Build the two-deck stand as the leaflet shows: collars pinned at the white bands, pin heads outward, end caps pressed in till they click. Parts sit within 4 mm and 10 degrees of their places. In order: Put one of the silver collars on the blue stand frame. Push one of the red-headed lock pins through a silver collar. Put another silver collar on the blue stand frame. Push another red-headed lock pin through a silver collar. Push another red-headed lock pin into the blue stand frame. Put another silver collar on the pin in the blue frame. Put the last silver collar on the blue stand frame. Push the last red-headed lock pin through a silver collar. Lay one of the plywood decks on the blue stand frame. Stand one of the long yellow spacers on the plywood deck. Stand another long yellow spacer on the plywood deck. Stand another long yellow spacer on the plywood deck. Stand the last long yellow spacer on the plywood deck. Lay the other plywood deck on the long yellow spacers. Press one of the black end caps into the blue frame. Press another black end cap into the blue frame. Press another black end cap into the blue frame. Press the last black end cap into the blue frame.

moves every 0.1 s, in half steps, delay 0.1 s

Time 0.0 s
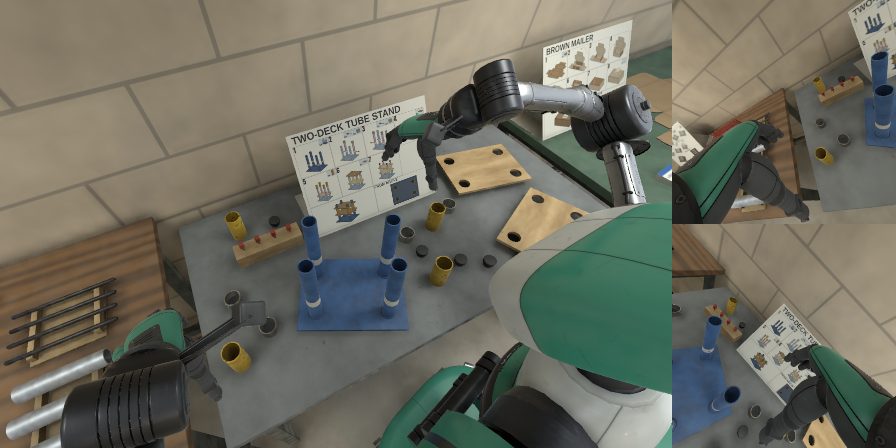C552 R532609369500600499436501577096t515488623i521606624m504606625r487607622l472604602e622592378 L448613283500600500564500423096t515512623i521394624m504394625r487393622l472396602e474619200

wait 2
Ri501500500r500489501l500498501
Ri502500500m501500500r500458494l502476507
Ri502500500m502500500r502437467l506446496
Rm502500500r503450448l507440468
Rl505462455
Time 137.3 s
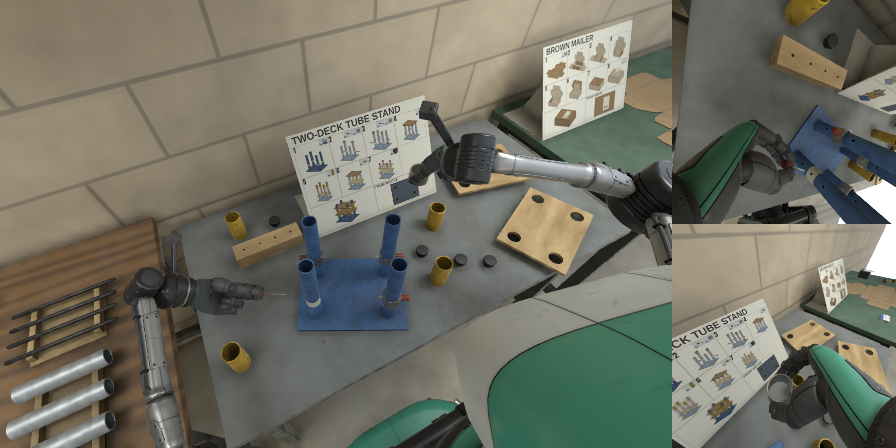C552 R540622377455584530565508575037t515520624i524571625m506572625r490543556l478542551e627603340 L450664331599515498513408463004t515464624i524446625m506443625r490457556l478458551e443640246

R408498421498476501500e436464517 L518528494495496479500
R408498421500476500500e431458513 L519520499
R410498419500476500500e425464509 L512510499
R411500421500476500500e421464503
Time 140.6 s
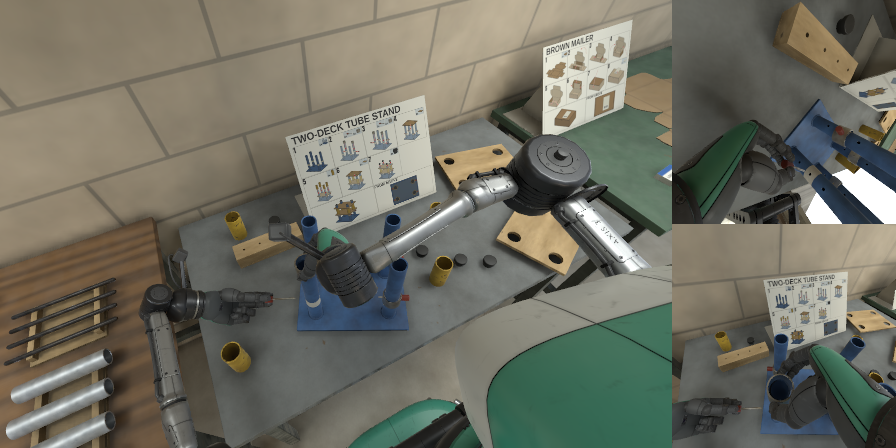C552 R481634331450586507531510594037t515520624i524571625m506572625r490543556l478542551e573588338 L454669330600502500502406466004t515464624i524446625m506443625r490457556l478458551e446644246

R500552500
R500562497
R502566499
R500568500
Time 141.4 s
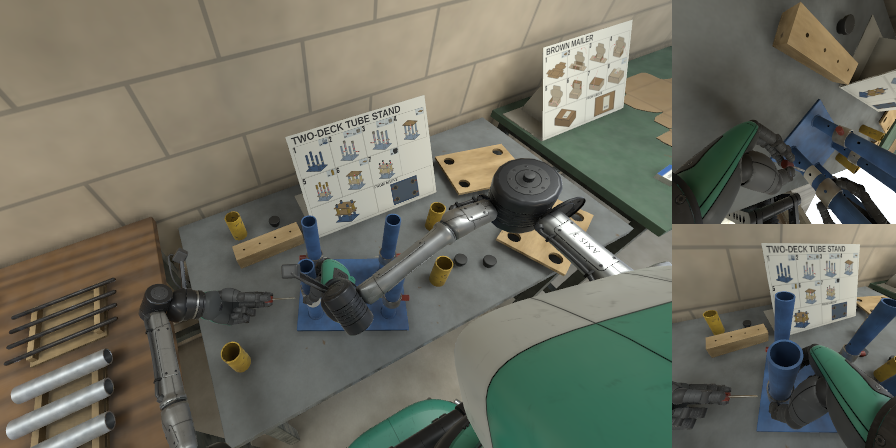C552 R481660331450586507531510595037t515520624i524571625m506572626r490543556l478542551e571599339 L454669330600502500502406466004t515464624i524446625m506443625r490457556l478458551e446644246

R500530500
R500522500
hold
R502502499
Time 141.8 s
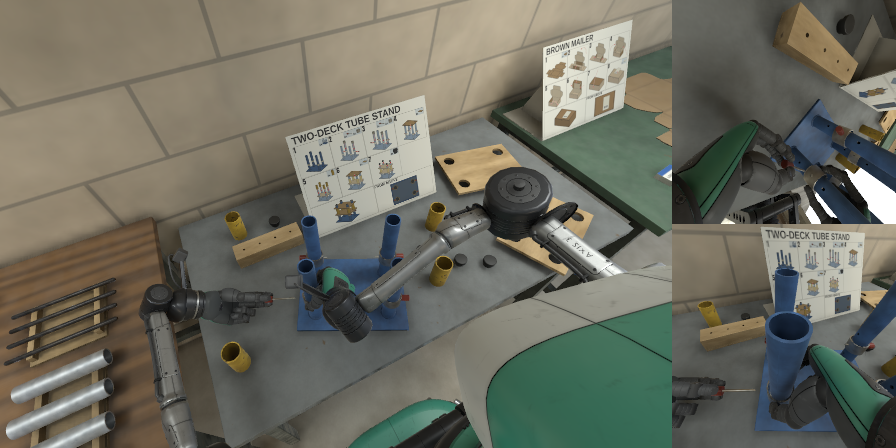C552 R481668331450586508531510595037t515520624i524571625m506572626r490543556l478542551e570603338 L454669330600502500502406466004t515464624i524446625m506443625r490457556l478458551e446644246

hold
hold
R502500499500498500500 L511498502500504500500
R502502499499496498500 L520498503500508500500
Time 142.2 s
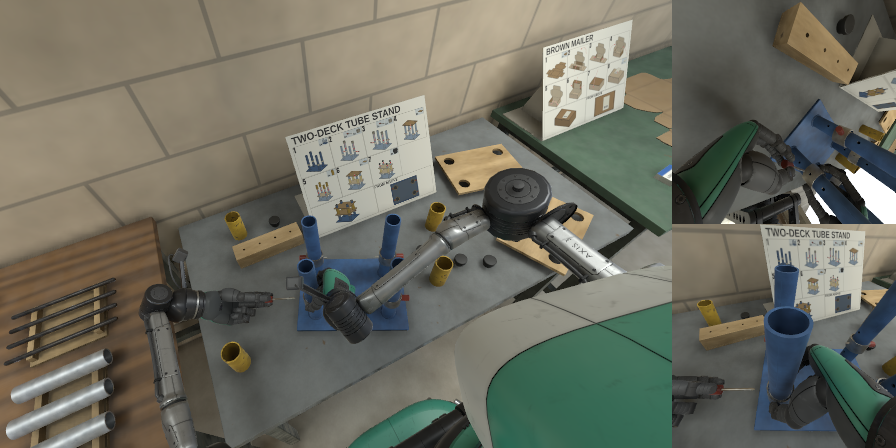C552 R481669331450586508531510595037t515520624i524571625m506572626r490543556l478542551e570603338 L454669330600502500502406466004t515464624i524446625m506443625r490457556l478458551e446644246

L518498502500508500500
L513498501
L507498500
hold
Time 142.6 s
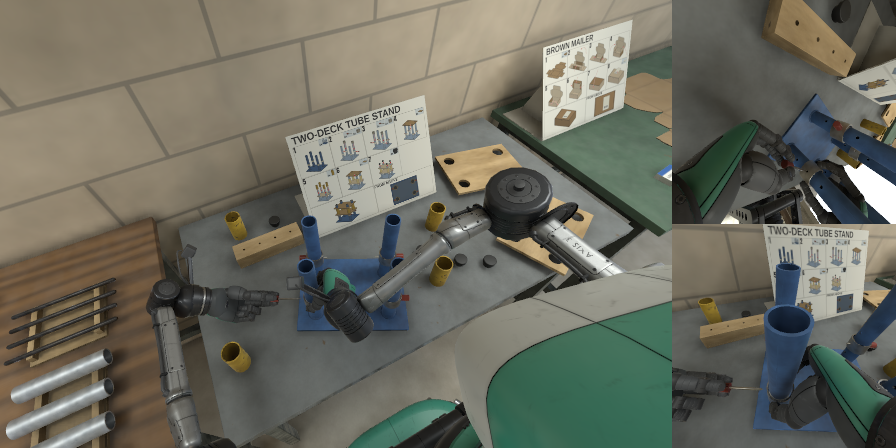C552 R482669331450587506530510595037t515520624i524571625m506572626r490543556l478542551e570603338 L457669330600502495500406466004t515464624i524446625m506443625r490457556l478458551e447644247

hold
L503500500
L506500501
L508500501
L508500501
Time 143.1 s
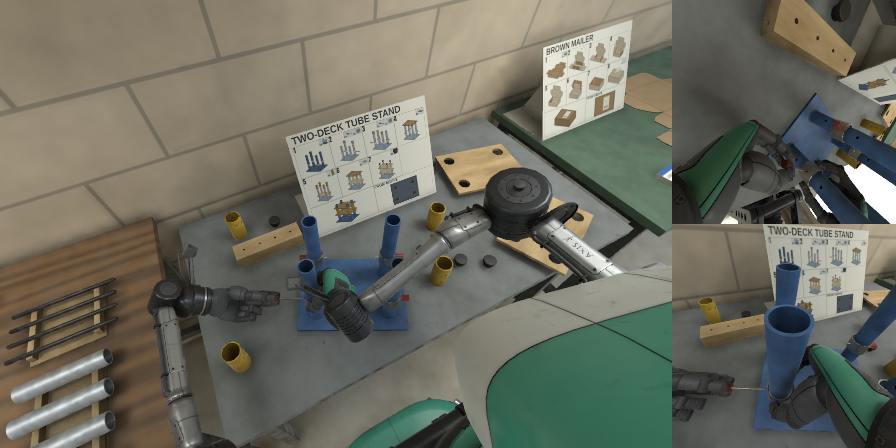C552 R482669331450587506530510595037t515520624i524571625m506572626r490543556l478542551e570603338 L458669330600502495500406466004t515464624i524446625m506443625r490457556l478458551e447645247

L509500499
L509500499
L510498500
L510498500
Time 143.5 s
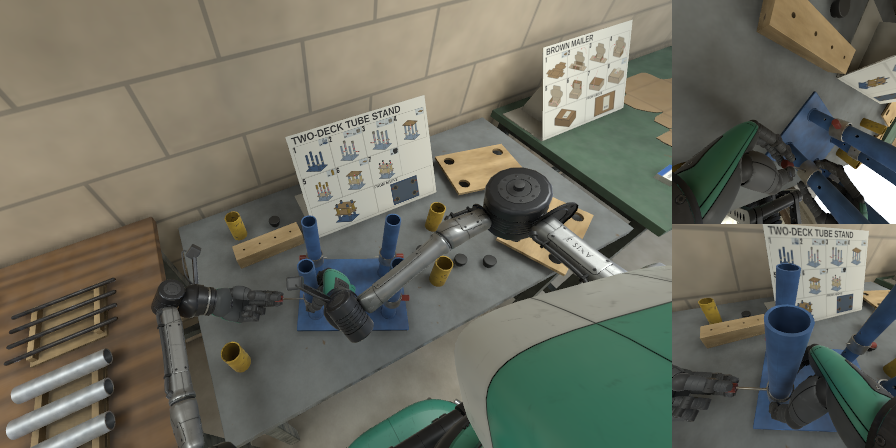C552 R482669331450587506530510595037t515520624i524571625m506572626r490543556l478542551e570603338 L460669330600502495500406466004t515464624i524446625m506443625r490457556l478458551e447646246

hold
hold
hold
hold
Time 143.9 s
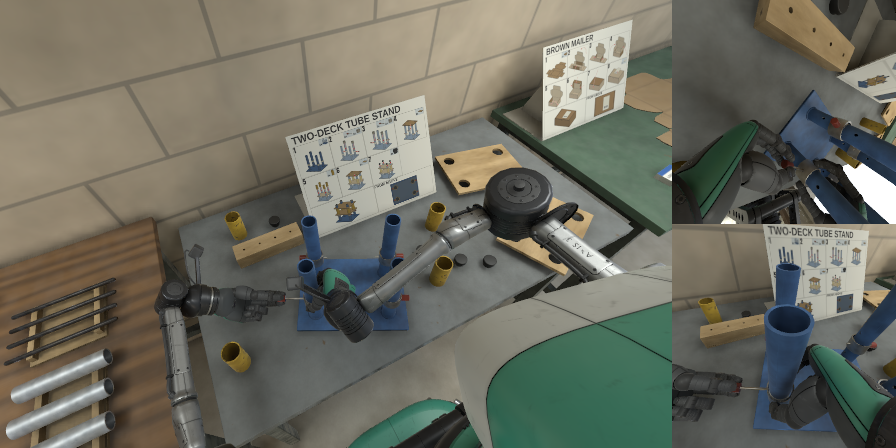C552 R482669331450587506530510595037t515520624i524571625m506572626r490543556l478542551e570603338 L461669330600502495500406466004t515464624i524446625m506443625r490457556l478458551e447646246

L513500501
L524500500
L529498499
L526498499
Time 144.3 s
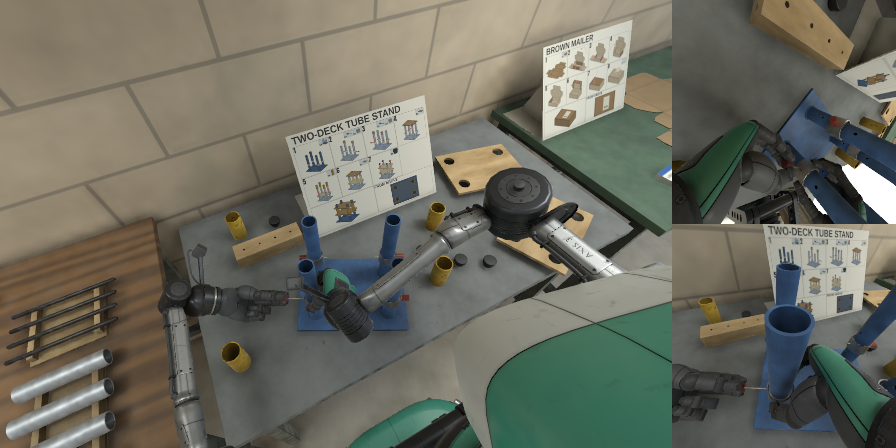C552 R481669331451587506530510595037t515520624i524571625m506572626r490543556l478542551e570603338 L463669331600502495500406466004t515464624i524446625m506443625r490457556l478458551e448647245

L522500499
L519500499e500502490
L517500500500500497500
L513500501
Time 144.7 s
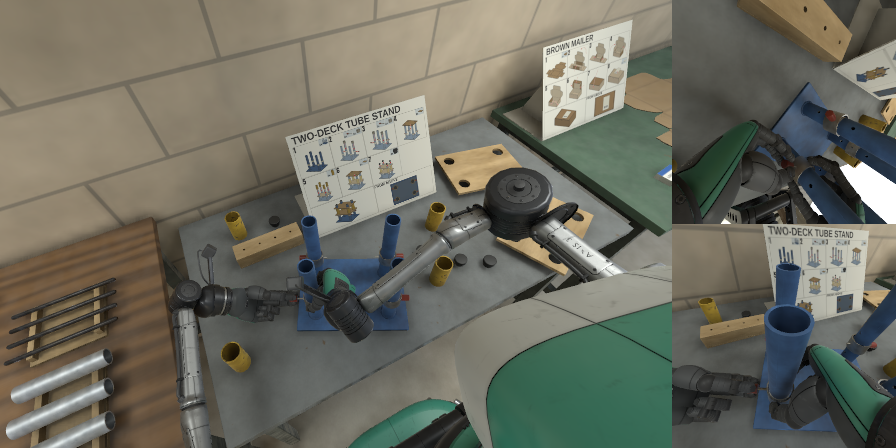C552 R482669331450587506530510595037t515520624i524571625m506572626r490543556l478542551e570603338 L468669330600502495500406466004t515464624i524446625m506443625r490457556l478458551e449649243

L507500500
hold
hold
L502500499i498506498
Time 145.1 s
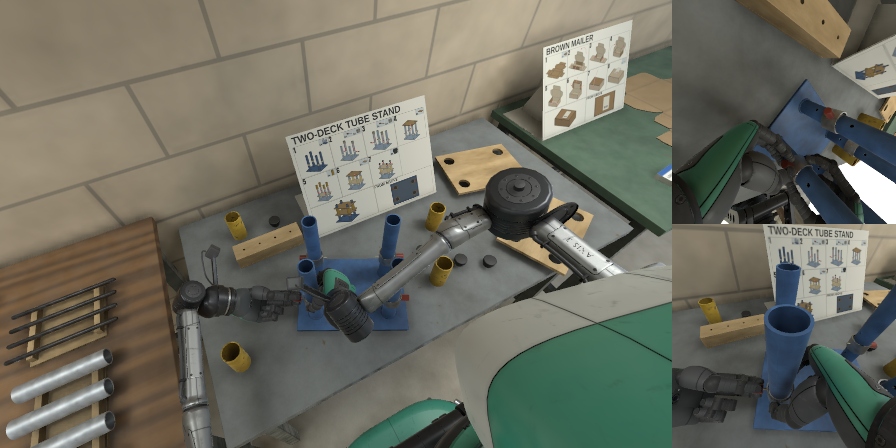C552 R482669331450587506530510595037t515520624i524571625m506572626r490543556l478542551e570603338 L470669330600501495499406466004t515464624i524446625m506443625r490457556l478458551e449649242

L507500500
L512498499
L510498500
hold
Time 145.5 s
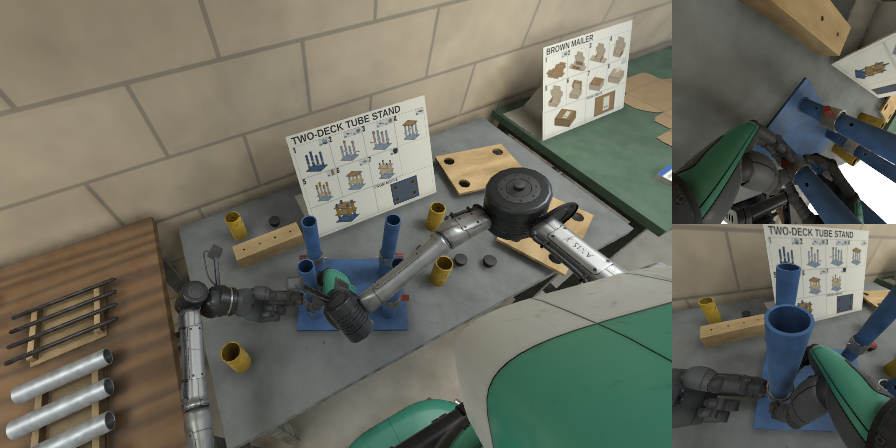C552 R481669331451587506530510595037t515520624i524571625m506572626r490543556l478542551e570603338 L471669330600501495499406466004t515464624i524446625m506443625r490457556l478458551e449649242

hold
hold
Rt501506499i499498500m500497499 Lt500495499i499503499m500503499
Rt501500500i500499500m500499500 Lt499500500i500501500m500501500
Rt500499500i500501500m500501500 Lt500501500i500499500m500499500
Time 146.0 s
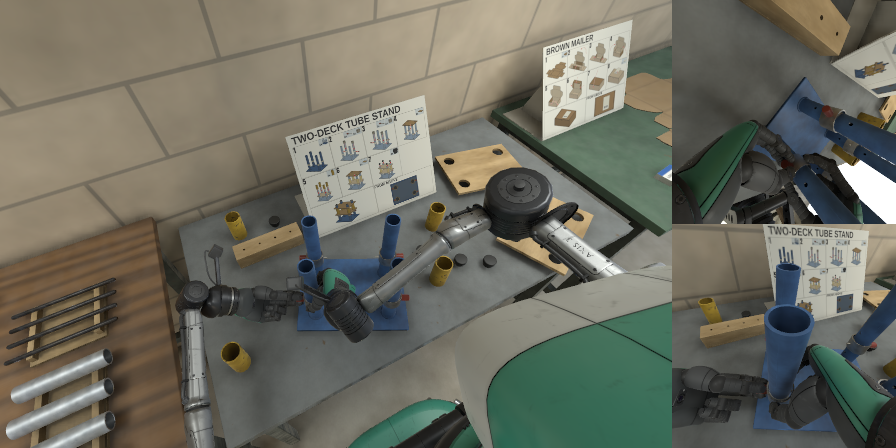C552 R482669331451587506530510595037t515520624i523571625m506573626r490543556l478542551e570603338 L472669330600501495499406466005t515465624i523446625m506443625r490457556l478458551e449650242

Rt500498500i500502500m500502500 Lt500501500i500498500m500498500
Rt500498500i500503500m500503500 Lt500502500i500497500m500497500
Rt500497500i500503500m500503500 Lt500502500i500497500m500497500
Rt500494500i500507500m500507500r500498504l501498503 Lt500508500i500489500m500491500r500502504l500501503
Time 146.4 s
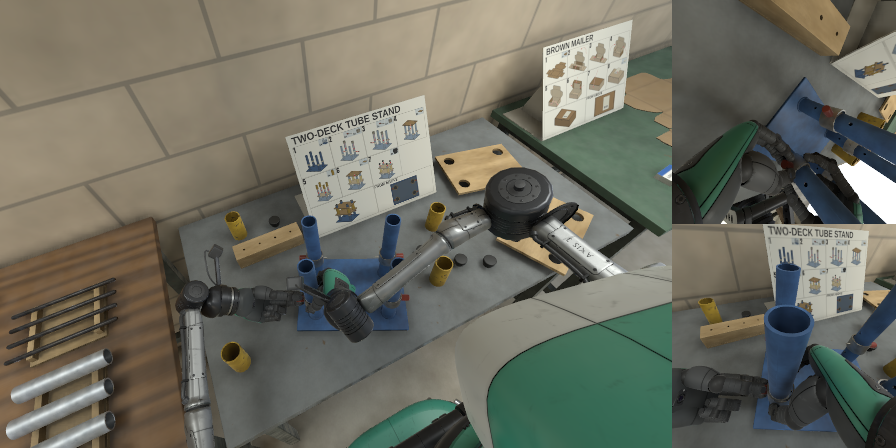C552 R482669331450587506530510595041t515518624i523573625m506574626r490543556l478542551e570603338 L472669330600501495499406466009t515466625i524444626m506441625r490457556l478458551e449650242

Rr500499504l500499503 Lt500506500m500493500
Rt500497500r500498507l500499503 Lr500502507l501502506
Ri500502500r500500504l501497503 Lm501499500r500500504l501501503
Rr500500503l501498504 Lr500500504
